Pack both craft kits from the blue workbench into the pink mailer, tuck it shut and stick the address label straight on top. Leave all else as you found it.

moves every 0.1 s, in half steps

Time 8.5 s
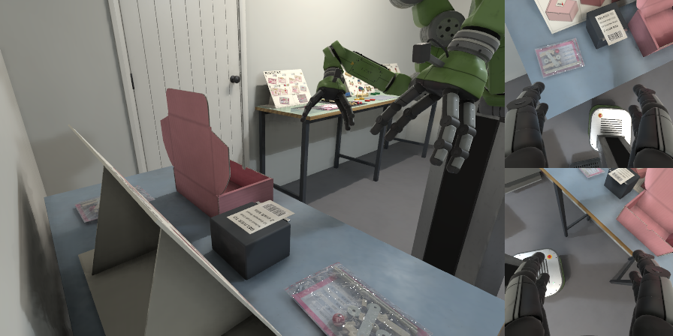C521 R559551479480577440402482510126t518426647i518574647m482574647r482426647e643529501 L567538367458591496479495598126t518574647i518426647m482426647r482574647e642525411

hold
hold
Re498506500
hold
hold
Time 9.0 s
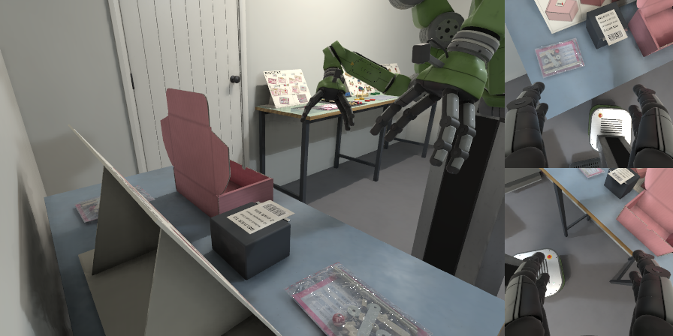C521 R559551479479577440402482510126t518426647i518574647m482574647r482426647e643530501 L567538367458591496479495598126t518574647i518426647m482426647r482574647e641525411

R502498502 L502498502
hold
hold
hold
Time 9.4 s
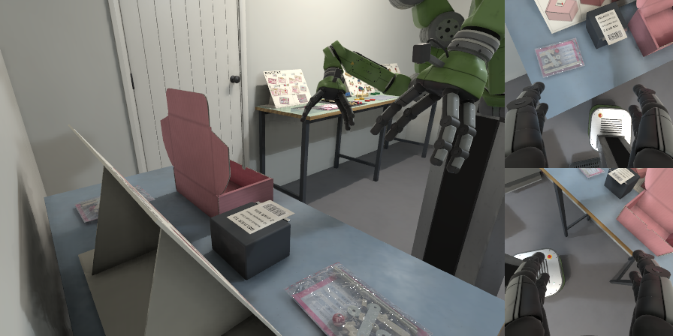C521 R559551479480577440402482510126t518426647i518574647m482574647r482426647e643530501 L567538367458591496479495598126t518574647i518426647m482426647r482574647e642525411

B504501500
B514505500
B529510500
B541514500
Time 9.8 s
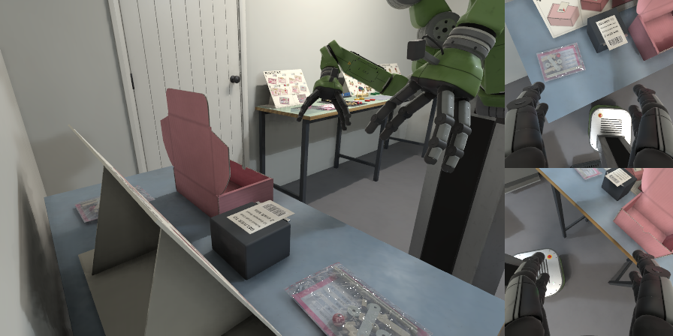C521 R554551476479577439402481510126t518426647i518574647m482574647r482426647e638530498 L562537364457590495479495598126t518574647i518426647m482426647r482574647e636525408

B547516500
B546516500
B539513500
B527509500
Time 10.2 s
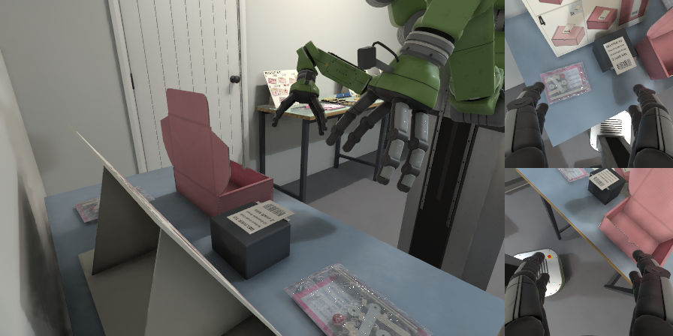C521 R534552466480578440402483510126t518426647i518574647m482574647r482426647e620530489 L541539353459591496479494598126t518574647i518426647m482426647r482574647e619525399

hold
hold
hold
hold
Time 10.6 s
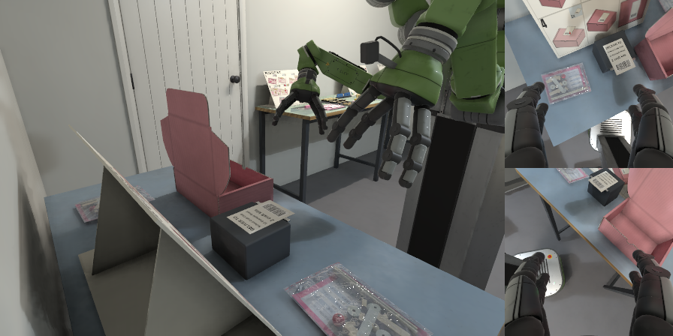C521 R536551467479577439402481510126t518426647i518574647m482574647r482426647e618529487 L544538354457590496479495598126t518574647i518426647m482426647r482574647e617525398

hold
hold
hold
hold
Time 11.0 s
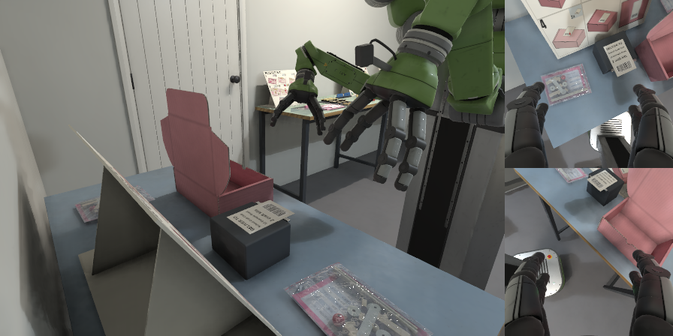C521 R534551466480577440402482510126t518426647i518574647m482574647r482426647e618530488 L542539354458591496479495598126t518574647i518426647m482426647r482574647e617525398

hold
L506498501500502502500
L503510492500512504500
L500524480501524508500
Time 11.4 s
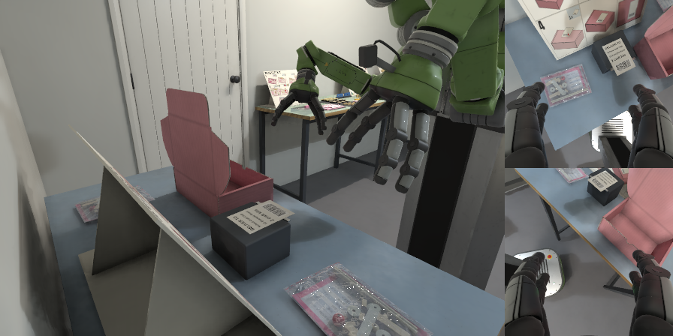C521 R535551466479577440402482510126t518426647i518574647m482574647r482426647e618530488 L542540353456590499485494599126t518574647i518426647m482426647r482574647e616526398

L498540468503540512500
L498550460506550513500
L499554454506556515500
L501556454504558518500
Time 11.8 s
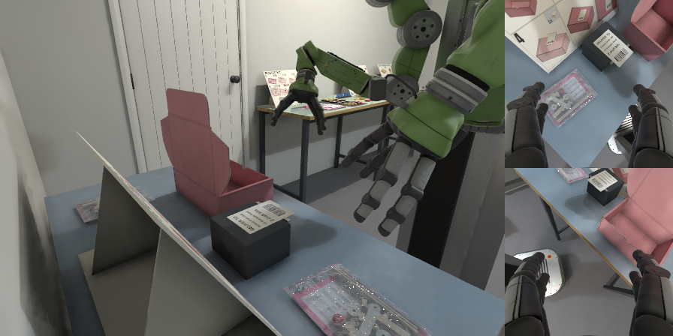C521 R534551466480577440402482510126t518426647i518574647m482574647r482426647e618530488 L542550345450585519522491597126t518574647i518426647m482426647r482574647e612528393

L501556454504558520500
L499556454504558518500
L497556454504558518500
L497556454504558518500
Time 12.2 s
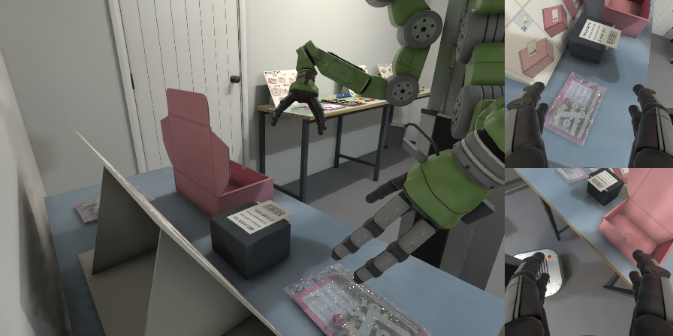C521 R534551466480577440402482510126t518426647i518574647m482574647r482426647e618530488 L541562336453576544561493579126t518574647i518426647m482426647r482574647e605528379

L497552456504554518500
L498548460502550516500
L499536470501538512500
L500522482499526506500
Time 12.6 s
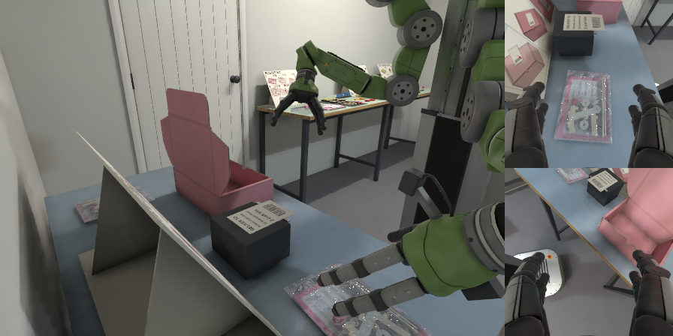C521 R534551466480577440402482510126t518426647i518574647m482574647r482426647e618530488 L541571328462570560584499555126t518574647i518426647m482426647r482574647e598525362

L503510494498514502500
hold
hold
hold
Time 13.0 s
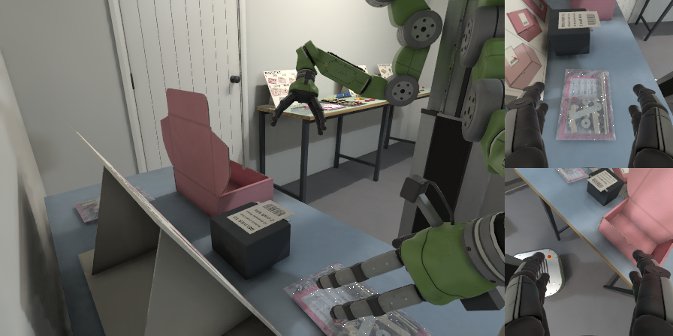C521 R534551466480577440402482510126t518426647i518574647m482574647r482426647e618530488 L541572328464571561586500551126t518574647i518426647m482426647r482574647e596524359

hold
hold
L490518515
L477538529
L474556535498498500500
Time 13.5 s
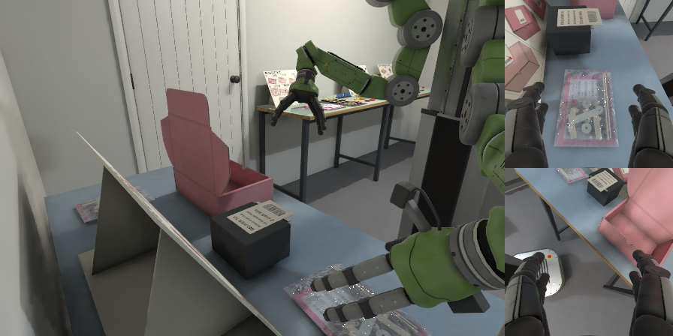C521 R534551466480577440402482510126t518426647i518574647m482574647r482426647e618530488 L539576330464571561586500551126t518574647i518426647m482426647r482574647e596526361

L479560530
L488556519
L497544508
L502524502
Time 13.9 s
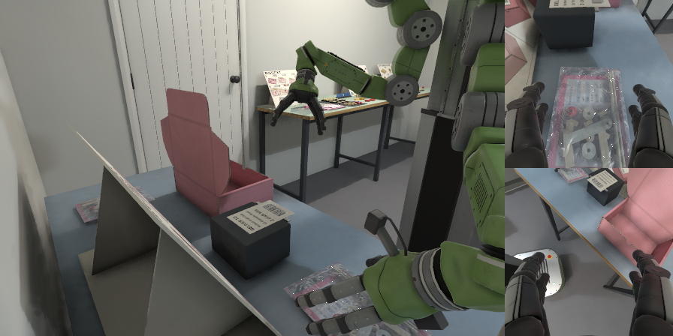C521 R534551466480577440402482510126t518426647i518574647m482574647r482426647e618530488 L535587334464571561586500552126t518574647i518426647m482426647r482574647e595529363

hold
hold
hold
hold
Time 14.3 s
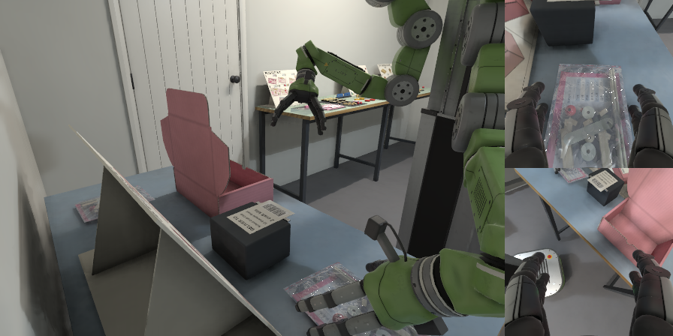C521 R534551466480577440402482510126t518426647i518574647m482574647r482426647e618530488 L535588334463571560585500552126t518574647i518426647m482426647r482574647e595529363

hold
L502496504
hold
hold
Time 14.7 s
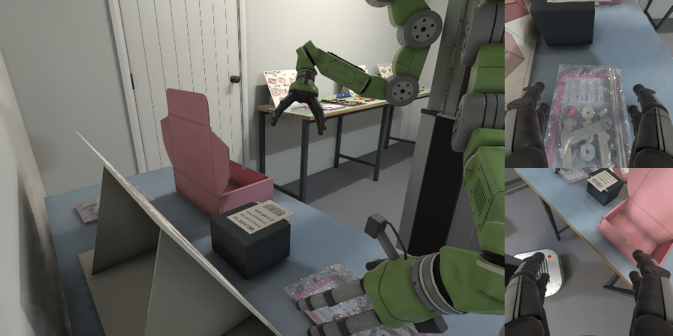C521 R534551466480577440402482510126t518426647i518574647m482574647r482426647e618530488 L535588334463571560585500552126t518574647i518426647m482426647r482574647e596530363

hold
L500498502t500497499i500501499m500502500r500498500
Lm500505501r500495501
Lt500496500i500502500m500505501r500495501
Lt500494500i500504500m500506501r500494501
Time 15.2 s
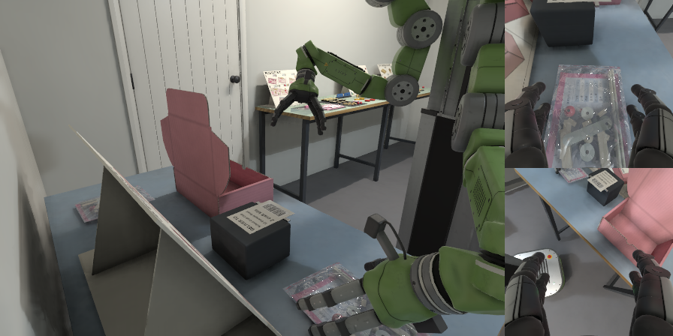C521 R534551466480577440402482510126t518426647i518574647m482574647r482426647e618530488 L535588334463571560585500552126t518570646i518428646m482430647r482570647e595530363

Lt500493501i500505501m500506501r500494501
Li500505500m500507501r500493501
Li500505500m500508501r500491501
Lm500510502r500490502
hold
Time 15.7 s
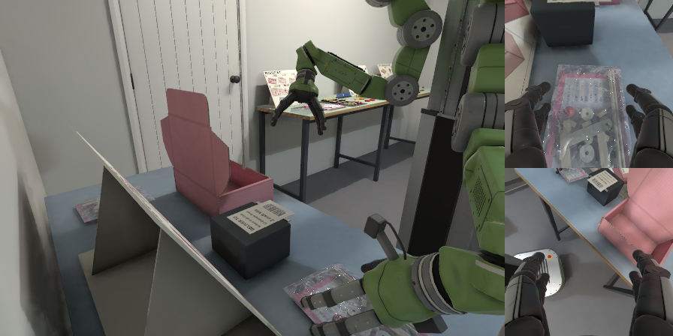C521 R534551466480577440402482510126t518426647i518574647m482574647r482426647e618530488 L535588334463571560585500552112t518564647i518436647m482431646r482569646e595530363

hold
hold
L502472502
L500446504
L496426517
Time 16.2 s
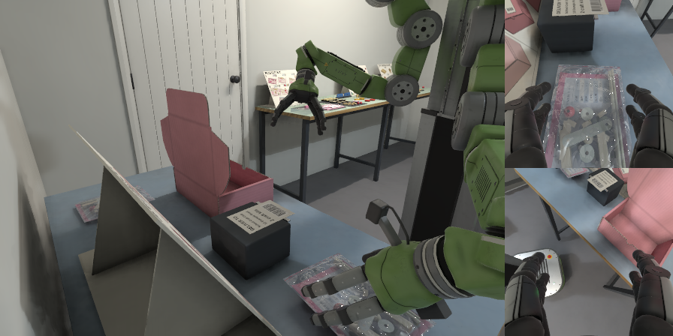C521 R534551466480577440402482510126t518426647i518574647m482574647r482426647e618530488 L535581335463571560585500552112t518564647i518436647m482431646r482569646e596529364

L488418538502498500500
L477418569502496500500
L469428598502496502500
L465450619502496502500
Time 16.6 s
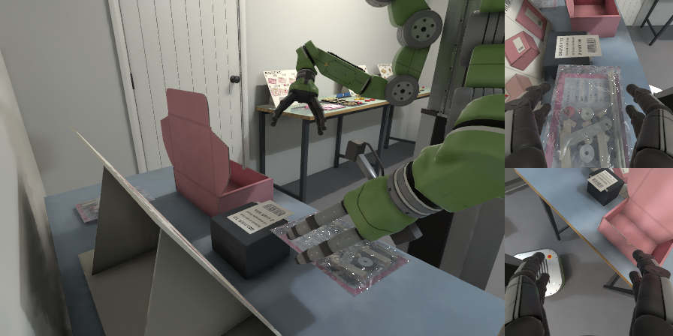C521 R534551466480577440402482510126t518426647i518574647m482574647r482426647e618530488 L530566350461571558584501555112t518564647i518436647m482431646r482569646e599529374

L464470627
L460486631502498500500
L454496630502498500500
L450500628502496502500
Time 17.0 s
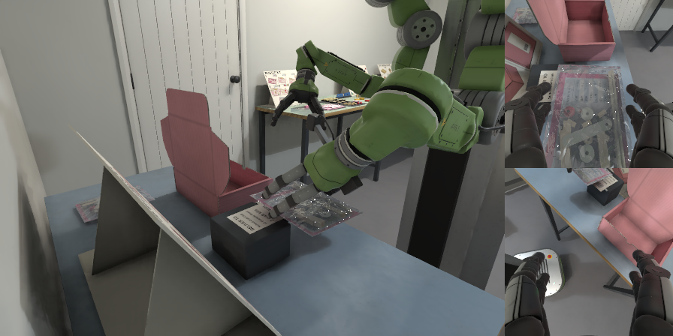C521 R534551466480577440402482510126t518426647i518574647m482574647r482426647e618530488 L521563376461572558583500556112t518564647i518436647m482431646r482569646e604531387

L445502625
L441502621502496502500
L437502620
L430502618500496502500
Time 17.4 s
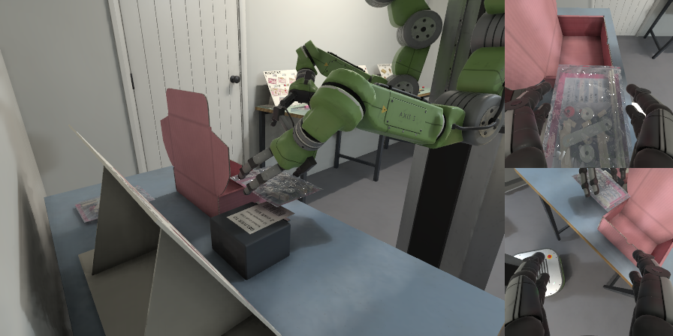C521 R534551466480577440402482510126t518426647i518574647m482574647r482426647e618530488 L508564401459571557581499558112t518564647i518436647m482431646r482569646e605532392

L426500615
L422496611500496504500
L417492606
L416490600500496502500
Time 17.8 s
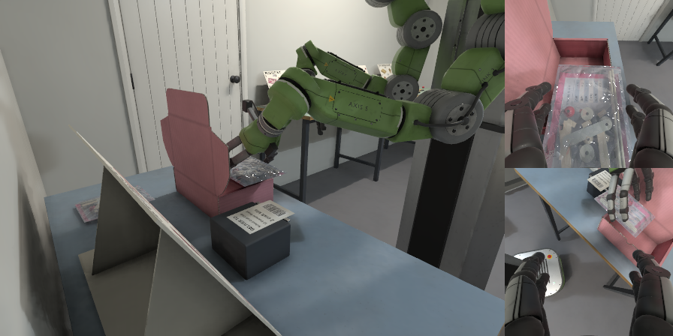C521 R534551466480577440402482510126t518426647i518574647m482574647r482426647e618530488 L491563424458571556580500560112t518564647i518436647m482431646r482569646e595532393

L421488591500496502500
L439490571
L459492549500498502500
L481496524
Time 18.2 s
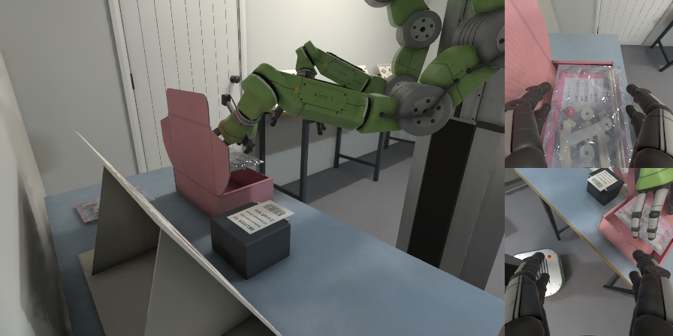C521 R534551466480577440402482510126t518426647i518574647m482574647r482426647e618530488 L479562437457571556579500561112t518564647i518436647m482431646r482569646e583528397

hold
hold
hold
hold
hold
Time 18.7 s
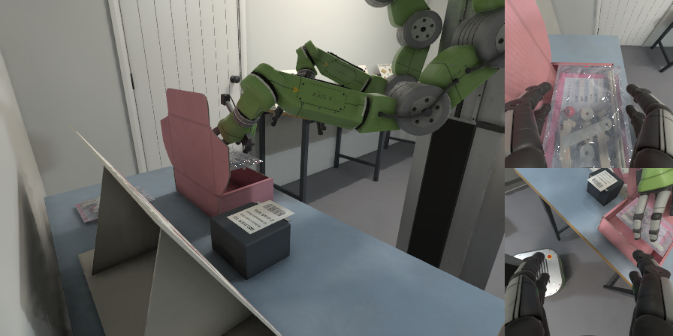C521 R534551466480577440402482510126t518426647i518574647m482574647r482426647e618530488 L479562437456571556579500561112t518564647i518436647m482431646r482569646e583528397

hold
L502500498
hold
hold
hold
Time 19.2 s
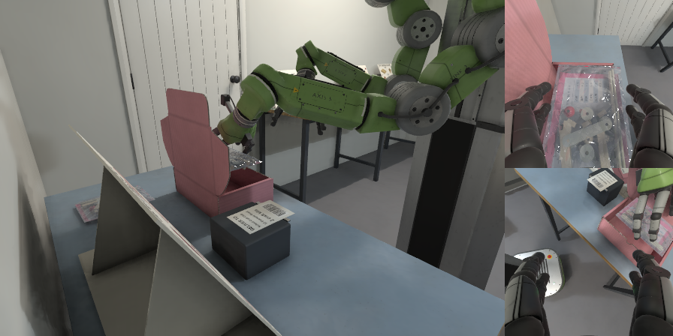C521 R534551466480577440402482510126t518426647i518574647m482574647r482426647e618530488 L479562437456571556579500561112t518564647i518436647m482431646r482569646e583528397

L491522491
L482548486500498500500
L486564485
L493566493
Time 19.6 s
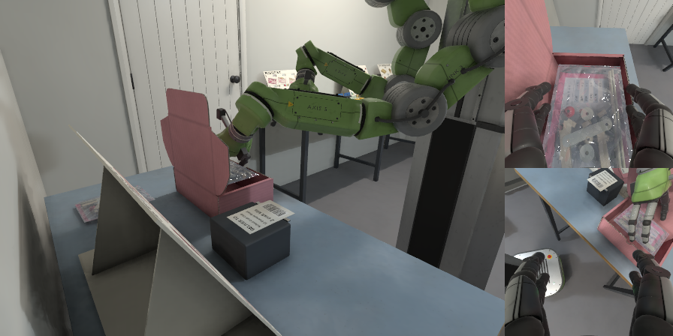C521 R534551466480577440402482510126t518426647i518574647m482574647r482426647e618530488 L476572434456571555578500562112t518564647i518436647m482431646r482569646e581529396

L500566496
L502562498
L502556500
L502546500
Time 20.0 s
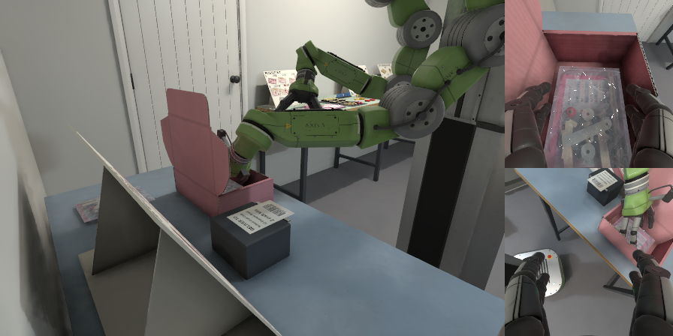C521 R534551466480577440402482510126t518426647i518574647m482574647r482426647e618530488 L475585434456571555578500562112t518564647i518436647m482436648r482564648e580530396

L502528500
hold
Lr500491502
Lr501490502
Lm500504501r501492502
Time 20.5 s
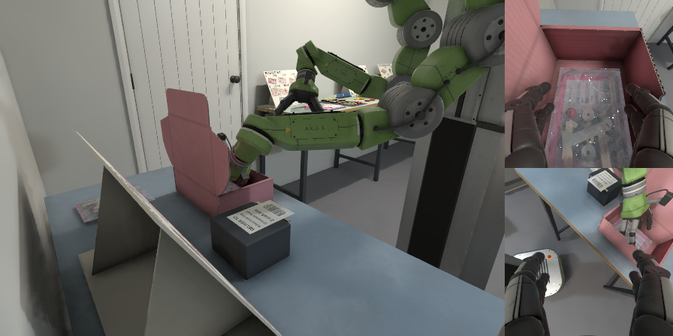C521 R534551466480577440402482510126t518426647i518574647m482574647r482426647e618530488 L475586434455570555578500562112t518564647i518436647m482436648r482567647e579530396

Lm500501500r500498501
Lt500501500m500499500r500501500
Lt500502500i500498500m500499500r500501500
Lt500503500i500497500m500498500r500502500
L506508499t500503500i500496500m500498500r500502500
L506504499500500500500t500503500i500496500m500497501r500502501
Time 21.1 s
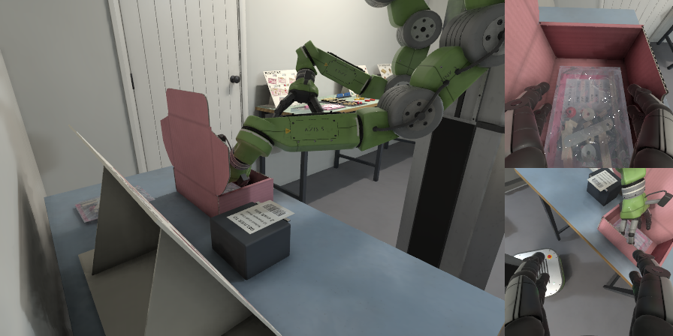C521 R534551466480577440402482510126t518426647i518574647m482574647r482426647e618530488 L475587434456571555578500562118t518567647i518433646m482432647r482572646e579530396

L504500500i500498500
hold
Lm500502500
Lm500502500
hold
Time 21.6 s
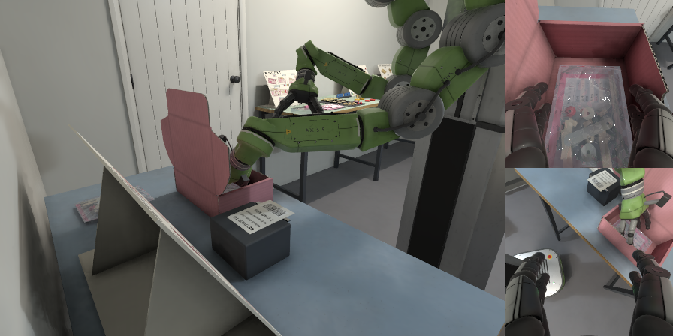C521 R534551466480577440402482510126t518426647i518574647m482574647r482426647e618530488 L476587434456571555578500562122t518569647i518431646m482431648r482572647e580530396

hold
L502470500
L502436500r500499500
L502400500t500501500i500498500
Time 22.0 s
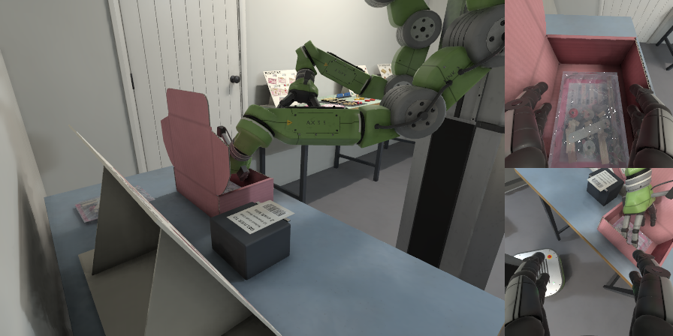C521 R534551466480577440402482510126t518426647i518574647m482574647r482426647e618530488 L476579434456571555578500562122t518569647i518431646m482431648r482572647e580530396

L510386495t500502500m500499499e504494498
L539402468m500498499e529504489
L573434436e558514482
L593458415t500501500
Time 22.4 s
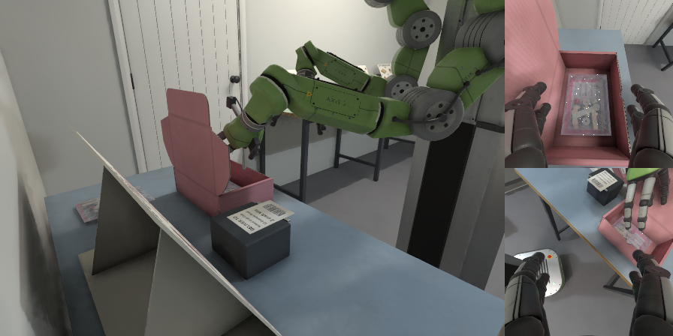C521 R534551466480577439402482510126t518426647i518574647m482574647r482426647e618530488 L485561425455571555578501563126t518571647i518429646m482430647r482571647e588530394

L598468407m500499500
L598474403m500499500
L592474401
L579474399
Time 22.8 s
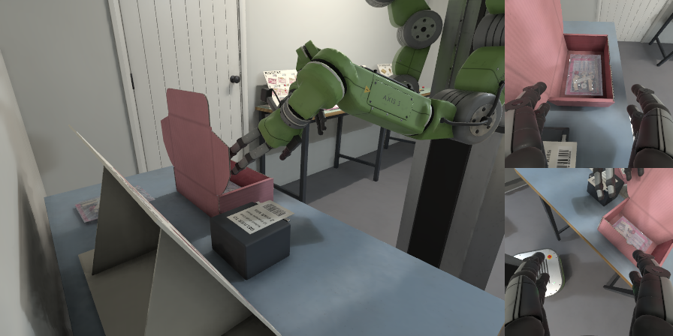C521 R534551466480577440402482510126t518426647i518574647m482574647r482426647e618530488 L505555405455570555578501563126t518571647i518429646m482429647r482571647e603532392

L564474400
L537478417
L515484438
L502492466
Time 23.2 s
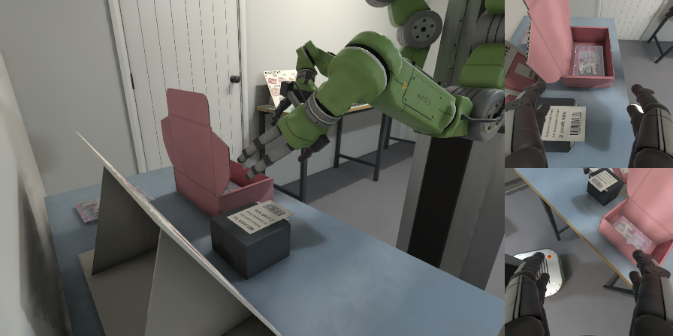C521 R534551466480577440402482510126t518426647i518574647m482574647r482426647e618530488 L512551390455570555578501562126t518571647i518429646m482429647r482571647e605530390

hold
hold
L502498502
hold
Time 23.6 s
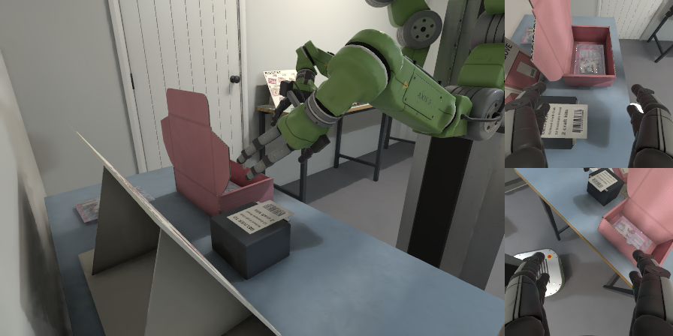C521 R534551466480577440402482510126t518426647i518574647m482574647r482426647e618530488 L511551389456571555578500562126t518571647i518429646m482429647r482571647e604530390

hold
hold
L502500502
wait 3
B500499501
B499496505
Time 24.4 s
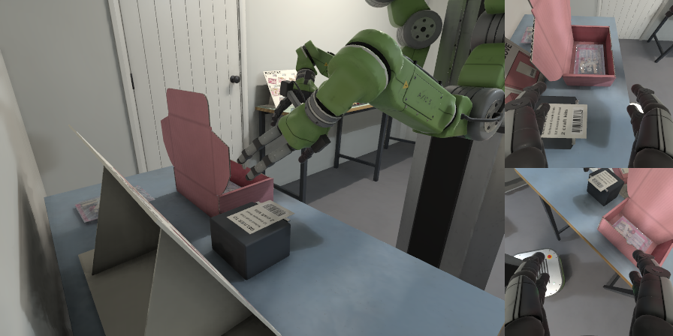C521 R534551466480577440402482510126t518426647i518574647m482574647r482426647e618530488 L512551389456571555578500562126t518571647i518429646m482429647r482571647e604530390

B498491510
B497486516
L503496506500500500500 B496480521
B494475526
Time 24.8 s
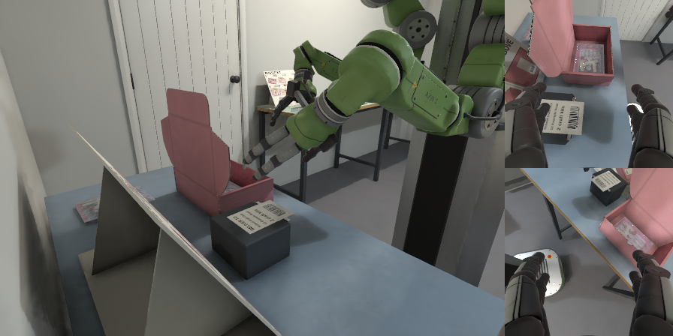C521 R534551468483577439402482505126t518426647i518574647m482574647r482426647e616530493 L515551390453570553575500566126t518571647i518429646m482429647r482571647e607530394

B493471531
B493467537
B493462542
B492457547
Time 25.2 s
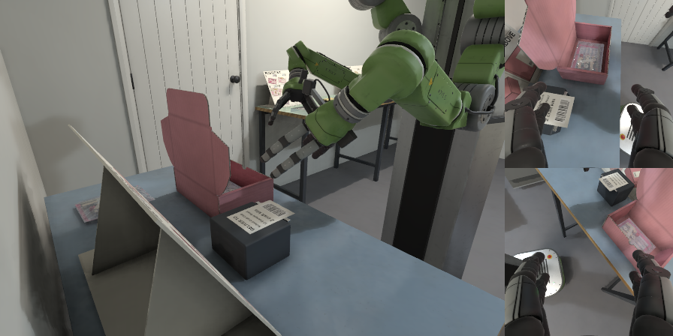C521 R533551472489577437402482494126t518426647i518574647m482574647r482426647e612530506 L522551393447570548567500574126t518571647i518429646m482429647r482571647e612530407

B491453551
B490450555
B490446559
B489443563
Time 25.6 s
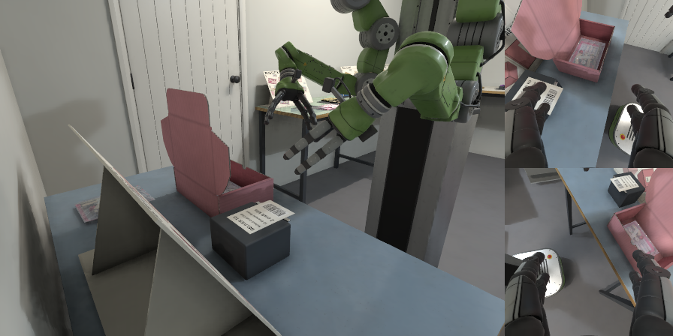C521 R530551479500577436404482478126t518426647i518574647m482574647r482426647e603530524 L533551399440570539554500584126t518571647i518429646m482429647r482571647e619530426

B489439566
B489437569
B489434572
B488432575
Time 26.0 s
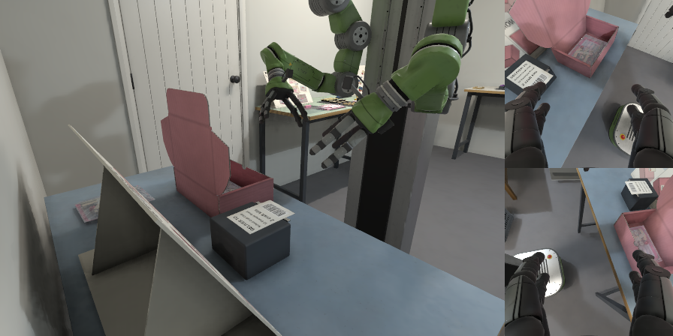C521 R525551486513577438410482459126t518426647i518574647m482574647r482426647e588530544 L544551408434570526536500593126t518571647i518429646m482429647r482571647e623530452

B488429576
B488428578
B488427579
B487427580
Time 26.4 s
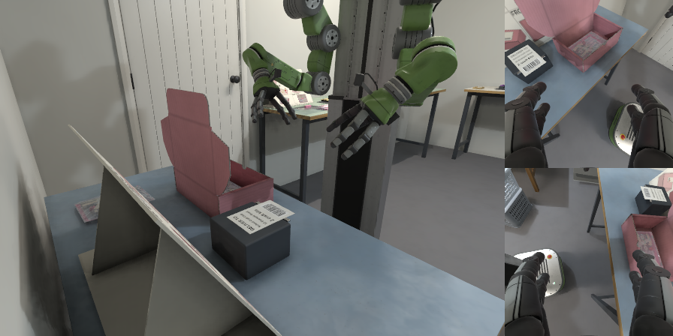C521 R517551493526577442422482440126t518426647i518574647m482574647r482426647e566530563 L553551421430570510514500599126t518571647i518429646m482429647r482571647e621530481

B487425581
B488426581
B488426581
B488426581
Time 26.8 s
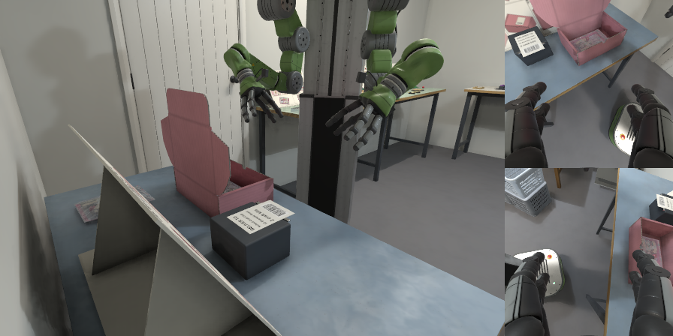C521 R509551498539577450438482424126t518426647i518574647m482574647r482426647e539530578 L560551437429570493491500600126t518571647i518429646m482429647r482571647e612530510

B487427580
B488429578
B488430576
B488431574
